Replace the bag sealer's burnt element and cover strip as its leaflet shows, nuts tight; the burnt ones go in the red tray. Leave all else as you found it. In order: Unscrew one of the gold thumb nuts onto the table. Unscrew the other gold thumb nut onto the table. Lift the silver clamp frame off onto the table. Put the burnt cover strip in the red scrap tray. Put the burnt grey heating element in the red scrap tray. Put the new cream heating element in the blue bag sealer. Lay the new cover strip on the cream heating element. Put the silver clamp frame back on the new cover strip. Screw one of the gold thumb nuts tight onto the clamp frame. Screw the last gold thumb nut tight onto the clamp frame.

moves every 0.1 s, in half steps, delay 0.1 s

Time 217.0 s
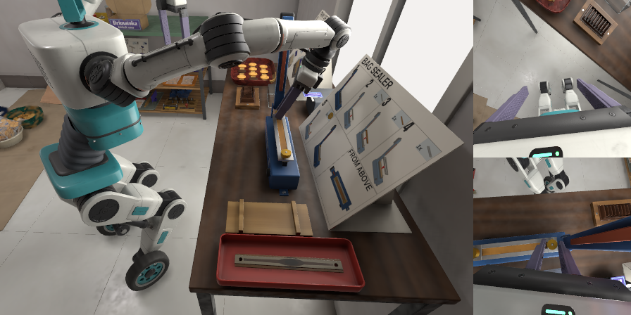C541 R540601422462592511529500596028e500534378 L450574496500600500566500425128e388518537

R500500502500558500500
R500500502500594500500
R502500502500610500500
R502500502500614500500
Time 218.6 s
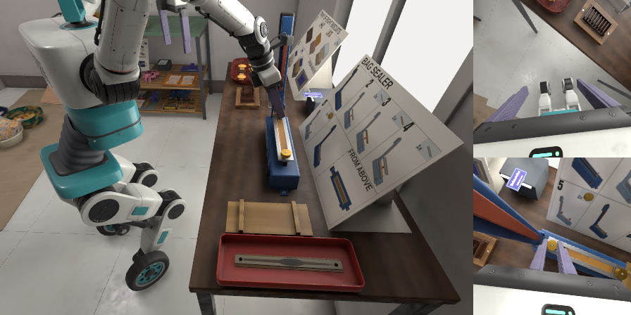C541 R541601422538592507519500402024e468501372 L450574496500600500567500425128e388518536

hold
hold
R502500500500498500510e504504490
R500500500500496500509e507510482
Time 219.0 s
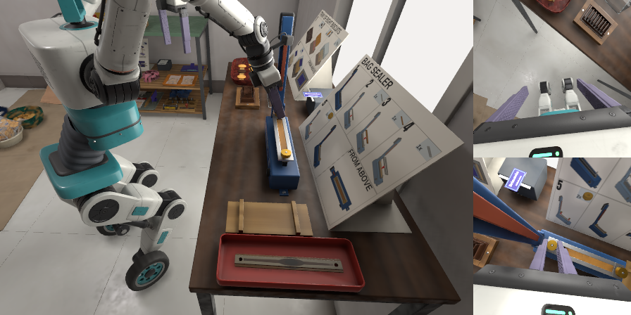C541 R541601422538592507519500402024e468501372 L450574496500600500566500425128e388518536

R500500500500492500500e507516474
R500500500500482500500e509524460
R500500500500450500500
R500500502500418500500
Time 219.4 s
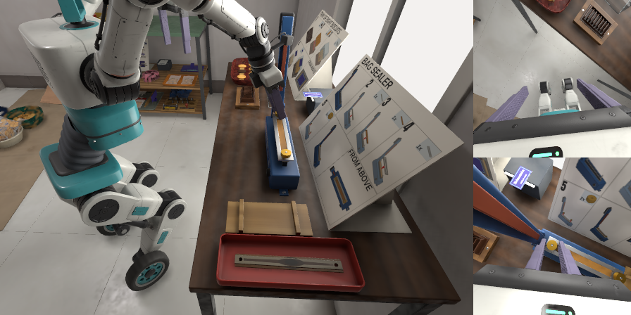C541 R541601422537592512531499405033e470504366 L450574496500600500567500425128e388518537

R500502502500404500500
R498502502500400500500
R498500502500398500500
R498500502500394500500
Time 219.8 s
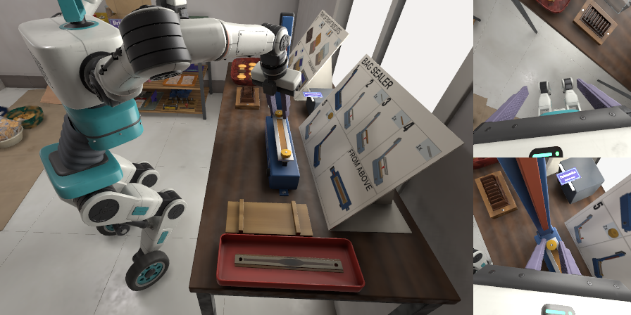C541 R541601422520592534586500449033e476526346 L450574496500600500566500425128e387518537

R498502500498394500500
R496502500498396500500
R496500500500398500500
R498500500500394500500
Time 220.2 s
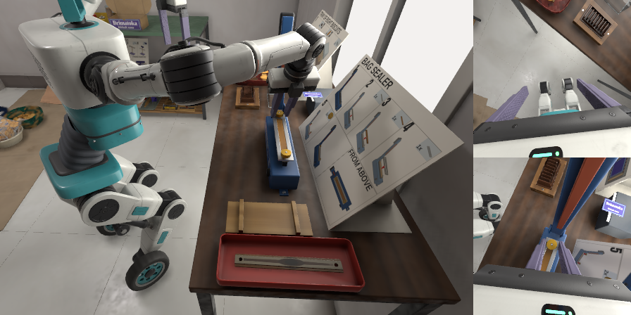C541 R540601422489592537597501526033e487538349 L450574496500600500567500425128e387518537

R498502500500388498500
R498502500500388498500e546482608
R498502498500396500500
R500502500502432500500
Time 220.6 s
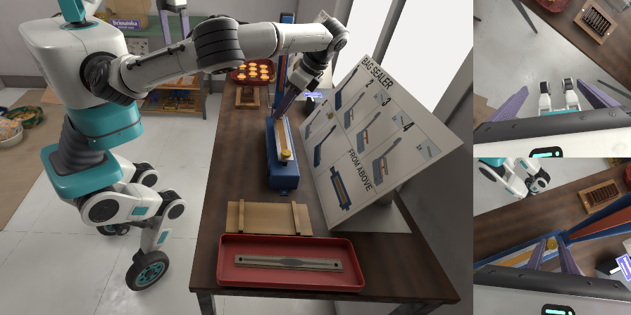C541 R540601422465592518547500589033e497534370 L450574496500600500566500425128e388518536

R500502500
R500500498500496500500
R500500498
hold
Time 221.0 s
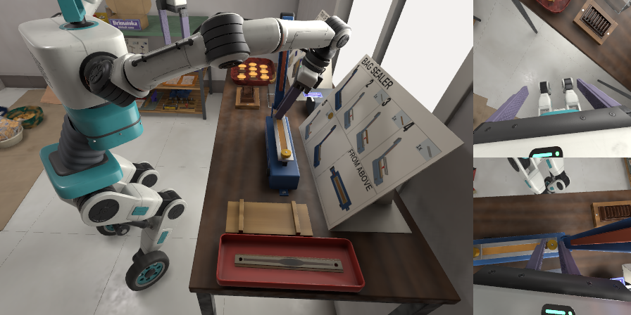C541 R540601422462592511527500596033e500534378 L450574496500600500566500425128e388518537

R500500500500502498483
hold
R502500500500502500500
R502502500500508500500
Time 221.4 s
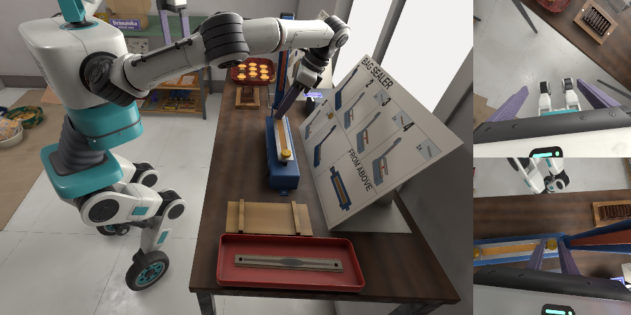C541 R539601422463592511528500596033e499534378 L450574496500600500566500425128e388518537

R500502500500518500500
R500500502500552500500
R500500502500592500500
R502500502500610500500
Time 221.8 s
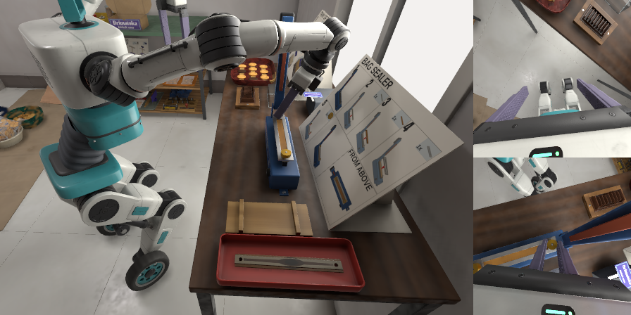C541 R540601422467592521555500584025e498533373 L450574496500600500566500425128e388518537

R502500502500614500500
R502500502500612500500e445514410
R504500502502608502500e446500432
R504500502502608502500
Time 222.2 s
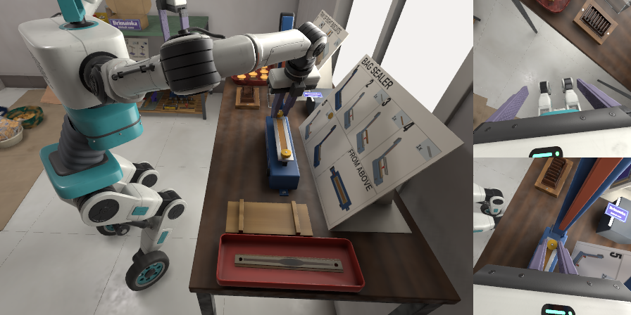C541 R540601422495593538599499514025e487535351 L449574496500600500566500425128e388518537

R504500502502608500500
R504500500502608500500e447402526
R504500500500606500500
R504500498500600502500
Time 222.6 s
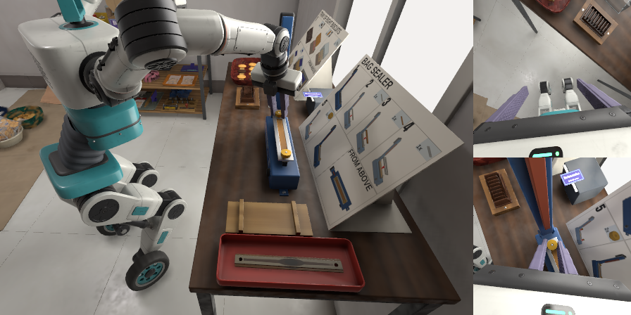C541 R540601422525592530578500437025e475522348 L449574496500600500567500425128e388518537

R504500498500590502500
R502500498500582500500e484432603
R502500498500556498500e494468560
R502500500500524500500
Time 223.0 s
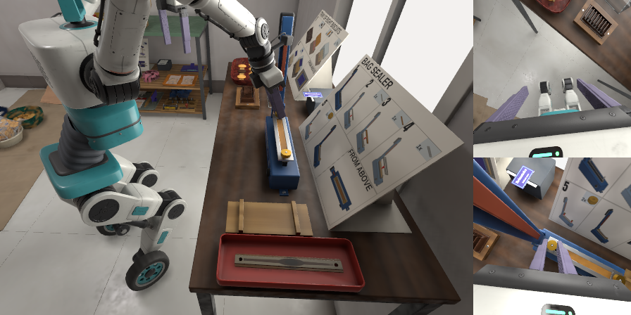C541 R541601422538592509524500403024e468502369 L450574496500600500567500425128e388518537

hold
hold
R500500500500498500510
R500500500500496500509e505510482
R500500500500492500500e509518470
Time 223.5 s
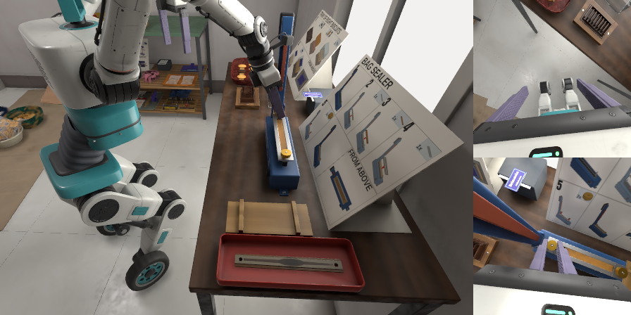C541 R541601422538592507519500402024e469501372 L450574496500600500566500425128e388518537

R500500500500482500500e511526458
R500500502500450500500
R500500502500418500500
R500502502500402500500
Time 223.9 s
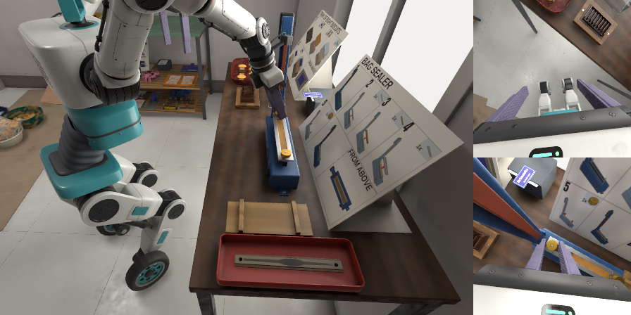C541 R541601422536592514538499407033e471508361 L450574496500600500567500425128e387518537

R498502502500400500500
R498502502500398500500
R498502502498394500500
R498502500498394500500
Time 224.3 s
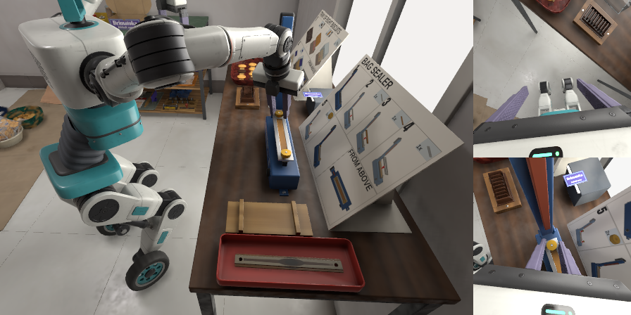C541 R541601422516592536591500458033e478532344 L450574496500600500566500425128e387518537

R498502498500398500500
R496500498500398500500
R496498500500394498500
R498500502500388498500
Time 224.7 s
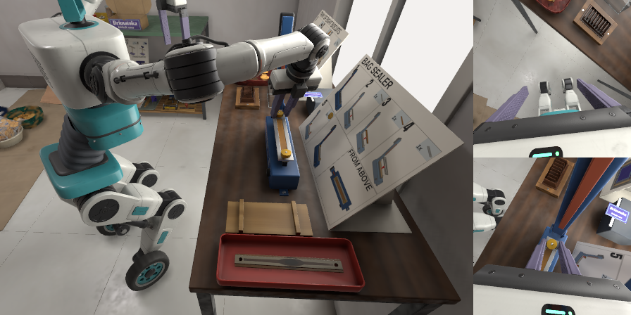C541 R540601422486592536594501535033e489537353 L450574496500600500566500425128e387518537

R498502500500388500500
R498504500500394500500
R500502500500432500500
R500502500500476500500
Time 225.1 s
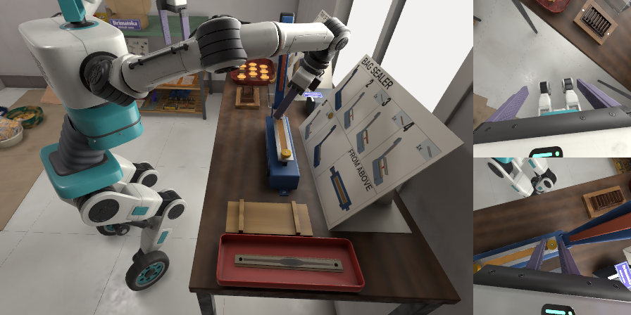C541 R540601422464592515538500593033e499534375 L450574496500600500567500425128e388518537

hold
hold
R500500500500502498483
hold
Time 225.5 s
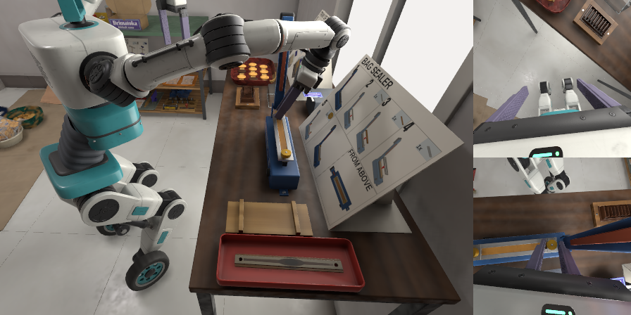C541 R540601422462592511528500596033e500534378 L450574496500600500566500425128e388518537

R502500500500508500500
R502500500500522500500
R502500500500558500500e480492451
R502500500500594500500
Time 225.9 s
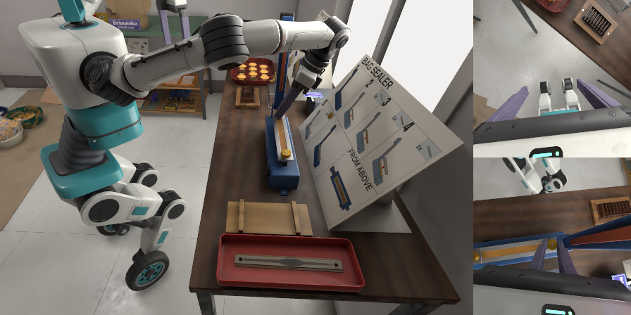C541 R539601422463592514535500594026e499534376 L450574496500600500567500425128e388518537

R504500500500612500500
R504500500500614500500
R504500500500612500500
R504500500500610500500e446502432
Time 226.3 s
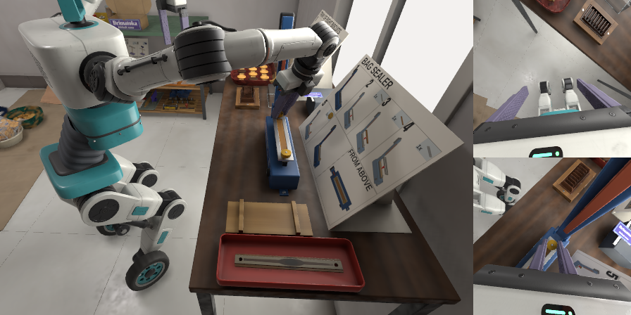C541 R540601422488592536595500532026e487535351 L449574496500600500567500425128e388518537

R504500500502608500500e445468460
R504500500502608500500
R504500498500608500500
R504500498500606502500
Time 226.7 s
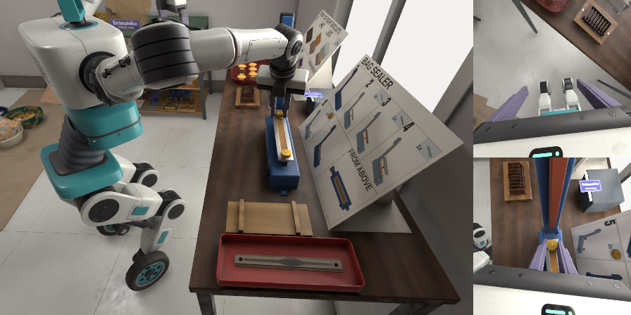C541 R540601422516592536592500461026e477528346 L449574496500600500566500425128e388518537

R504500498500598502500
R504500498500588500500
R502500498500580500500e482432603
R502500498500554500500e496470562
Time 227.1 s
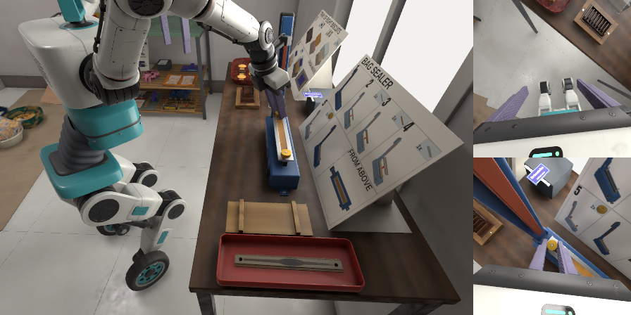C541 R541601422536592517542500409025e469505364 L449574496500600500567500425128e388518537

hold
R502500500500504500500
hold
hold
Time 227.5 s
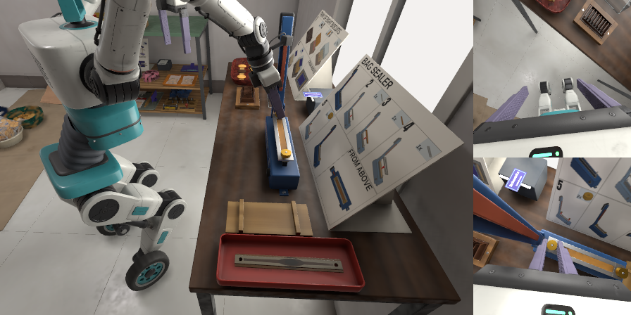C541 R541601422539592508519500402025e468501372 L450574496500600500566500425128e388518537

R502500500500498500510e504506492
R502500500500496500507e507512484
R502500500500492500500e509518474
R500500500500480500500e511526460
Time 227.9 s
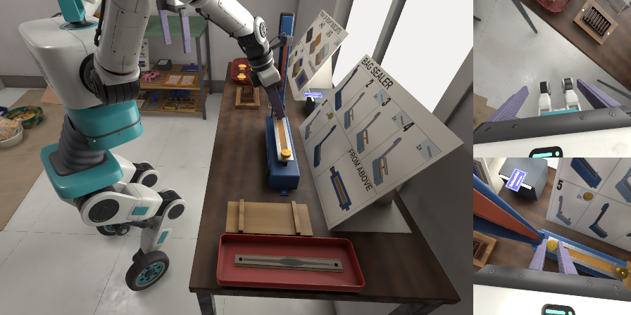C541 R541601422539592508520500402030e469502370 L450574496500600500566500425128e388518537

R500500502500448502500
R500502502500418502500
R500502502500404500500
R498502502500402500500
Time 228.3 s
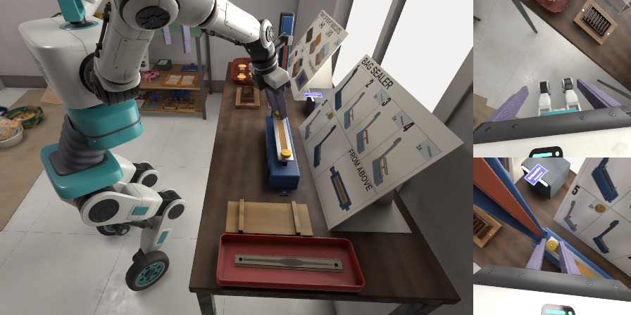C541 R541601422533592521554500416032e472514354 L450574496500600500567500425128e387518537

R496500502500398500500
R496502502500394500500
R498502500498394498500
R498502500498396498500
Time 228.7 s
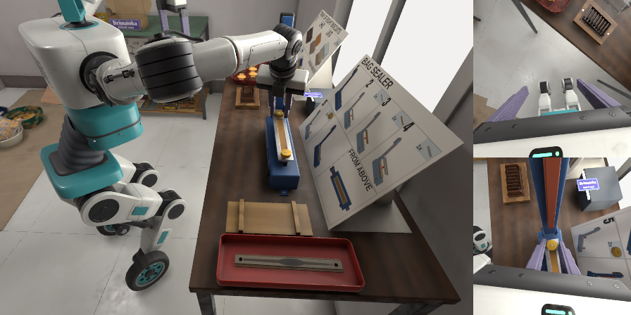C541 R540601422508592538597501477032e481537344 L450574496500600500567500425128e387518537

R498500500500398500500
R498500500500394500500
R498500500500388500500
R498502500500388500500e544480611
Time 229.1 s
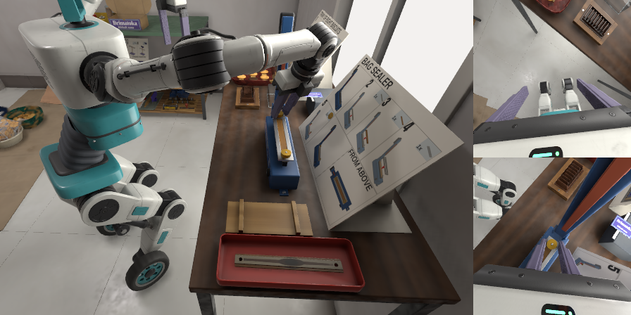C541 R540601422479592533585500553032e492536358 L450574496500600500566500425128e388518537

R498502500500396500500
R498502500502432500500
hold
R500502498500496498500
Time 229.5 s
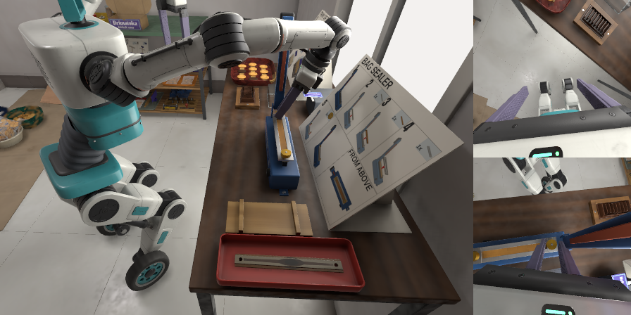C541 R540601422462592511529500596032e500534378 L450574496500600500566500425128e388518537

hold
R500500500500500500483
R500500500500502500500
hold
